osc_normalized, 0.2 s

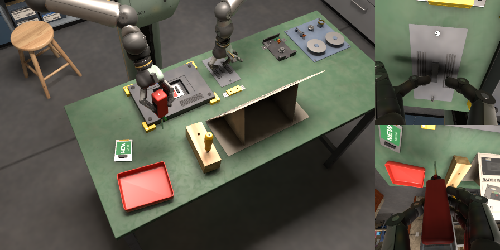R 638 -196 257, 52 8 -85, -16 99 0, 36, tips 0 -28 144, 23 25 146, 0 25 146, -23 23 146. L 413 212 31, 0 3 -100, 1 -100 -3, 25, tips 0 23 129, 23 -102 130, 0 -20 131, -23 -103 129. Base. Camera 1273 -429 1183, -47 25 -85, 46 89 1

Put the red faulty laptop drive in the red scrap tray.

[-0.002, 0.000, 0.001, 0.000, 0.000, 0.000, 0.66, 0.000, 0.000, 0.000, 0.000, 0.000, 0.000, 0.000, 0.000, 0.000, 0.000, 0.000, 0.000, 0.027, -0.208, 0.108, 0.020, 0.000, 0.000, 0.67, 0.000, 0.000, 0.000, 0.000, 0.000, 0.000, 0.000, 0.000, 0.000, 0.000, 0.000, 0.000, 0.000, 0.000, 0.000]
